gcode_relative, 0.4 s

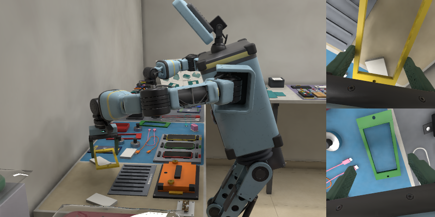R 449 -355 960, -1 1 -100, -15 -99 0, 96. L 544 295 936, 0 0 -100, 92 38 0, 88. Base. Camera 125 1539 1486, 13 -95 -27, -99 -13 -2

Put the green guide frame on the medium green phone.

T2 G91 G1 X-54.5 Y-102.3 Z-0.3 A0.0 B-0.3 C17.3 S79.9
